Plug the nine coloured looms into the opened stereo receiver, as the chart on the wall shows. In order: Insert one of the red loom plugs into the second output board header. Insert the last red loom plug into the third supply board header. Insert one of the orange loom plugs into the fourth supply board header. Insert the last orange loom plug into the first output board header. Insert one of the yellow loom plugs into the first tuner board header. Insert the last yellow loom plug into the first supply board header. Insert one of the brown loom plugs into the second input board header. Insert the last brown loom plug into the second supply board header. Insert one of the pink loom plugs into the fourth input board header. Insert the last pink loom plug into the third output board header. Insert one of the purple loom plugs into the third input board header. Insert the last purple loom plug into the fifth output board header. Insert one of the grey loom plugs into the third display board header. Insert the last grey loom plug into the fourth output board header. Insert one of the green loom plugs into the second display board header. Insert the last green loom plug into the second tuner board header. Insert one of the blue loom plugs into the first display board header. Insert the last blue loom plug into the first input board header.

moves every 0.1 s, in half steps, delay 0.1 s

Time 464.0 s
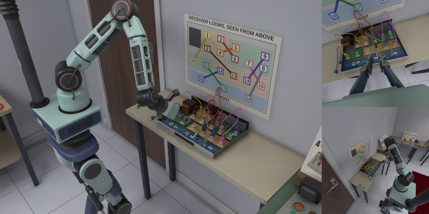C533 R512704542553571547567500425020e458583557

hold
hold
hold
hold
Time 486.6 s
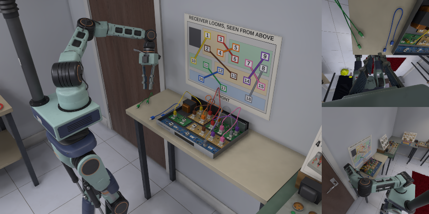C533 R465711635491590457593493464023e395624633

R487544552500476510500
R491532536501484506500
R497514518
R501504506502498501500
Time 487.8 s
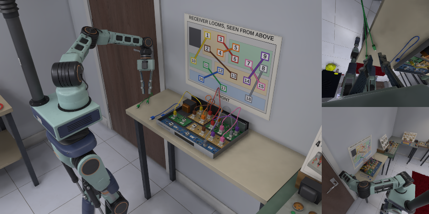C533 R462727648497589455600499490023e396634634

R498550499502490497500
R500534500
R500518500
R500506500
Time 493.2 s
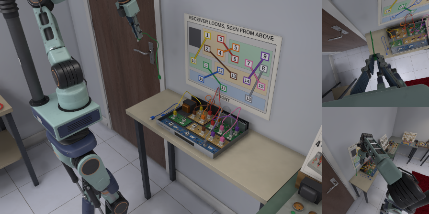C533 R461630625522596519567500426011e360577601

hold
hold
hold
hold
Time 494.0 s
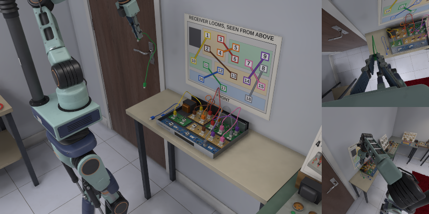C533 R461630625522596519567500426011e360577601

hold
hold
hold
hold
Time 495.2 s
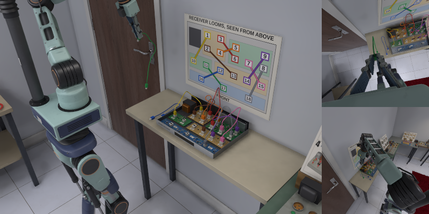C533 R461630625522596519567500426011e360577601

hold
hold
hold
hold
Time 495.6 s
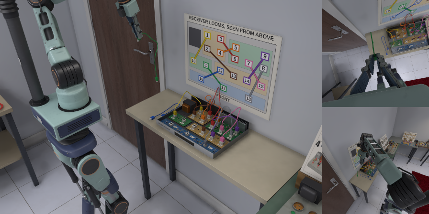C533 R461630625522596519567500426011e360577601

hold
hold
hold
hold
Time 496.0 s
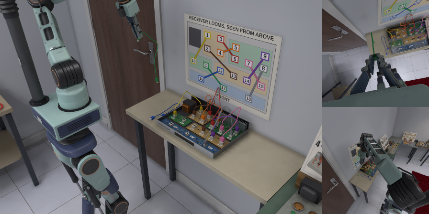C533 R461630625522596519567500426011e360577601

hold
hold
hold
hold
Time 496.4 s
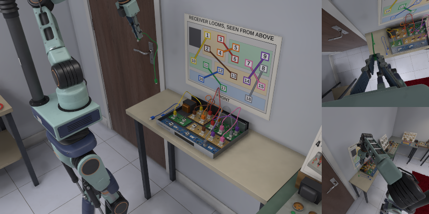C533 R461630625522596519567500426011e360577601

hold
hold
hold
hold
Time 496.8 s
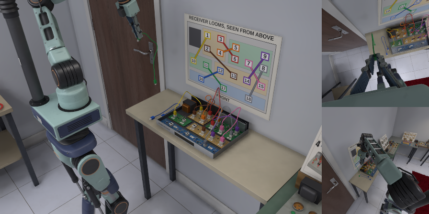C533 R461630625522596519567500426011e360577601

hold
hold
hold
hold
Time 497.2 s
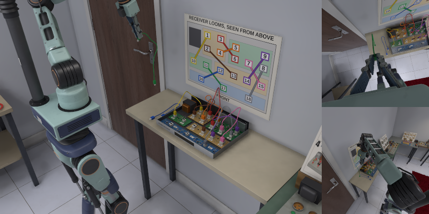C533 R461630625522596519567500426011e360577601

hold
hold
hold
hold
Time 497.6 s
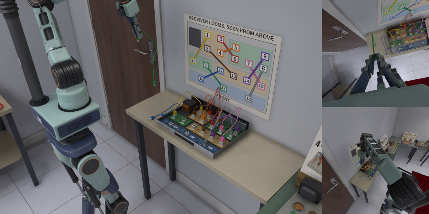C533 R461630625522596519567500426011e360577601

hold
hold
hold
hold
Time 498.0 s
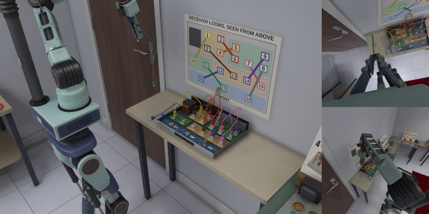C533 R461630625522596519567500426011e360577601

hold
hold
hold
hold
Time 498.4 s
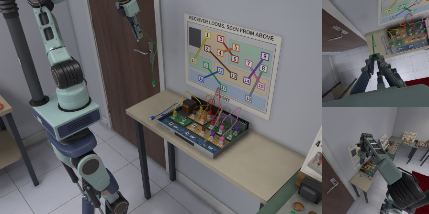C533 R461630625522596519567500426011e360577601

hold
hold
hold
hold
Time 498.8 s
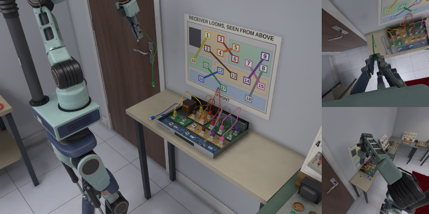C533 R461630625522596519567500426011e360577601

hold
hold
hold
hold
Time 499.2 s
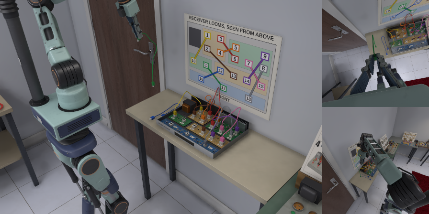C533 R461630625522596519567500426011e360577601

hold
hold
R510500475
R523502448
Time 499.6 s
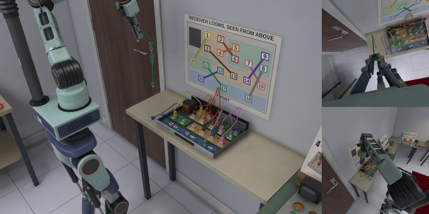C533 R461630625522596519567500426011e360577601

R534502426
R538502417
R539502415
R541502413
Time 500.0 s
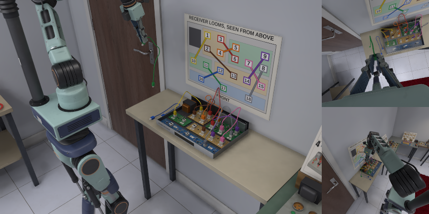C533 R468631609522596520567500426011e365573597

R542502412
R542502412
R541502413
R542502412
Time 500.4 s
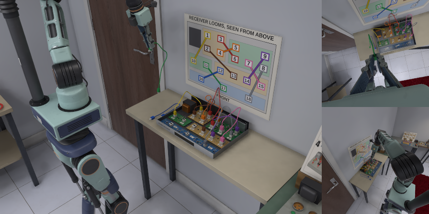C533 R478631590521596520567500426011e375566592

R542502412
R541502413
R538502421
R533502427e538478448
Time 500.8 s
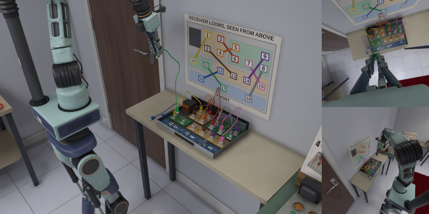C533 R487632571521596520567500426011e387560583

R524502446
R517500463
R509498484
R502500497
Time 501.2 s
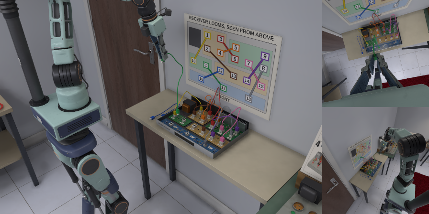C533 R492632560522596520567500426011e393556573

hold
hold
hold
hold
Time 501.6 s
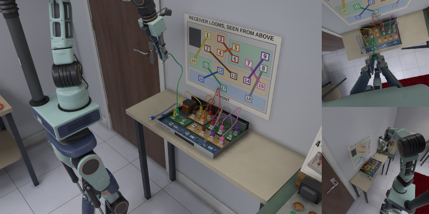C533 R492632560522596519567500426011e393556573

hold
hold
hold
hold
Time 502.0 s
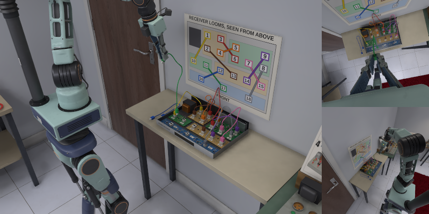C533 R492632560522596519567500426011e393556573

hold
hold
hold
hold
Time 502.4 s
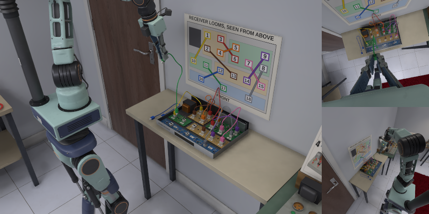C533 R492632560522596519567500426011e393556573

hold
hold
hold
hold
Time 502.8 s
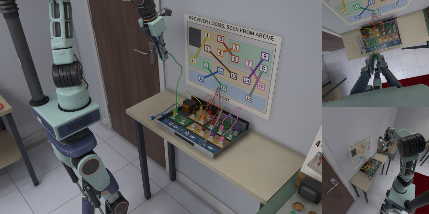C533 R492632560522596519567500426011e393556573

hold
hold
R500510503
R502522504
R503528507
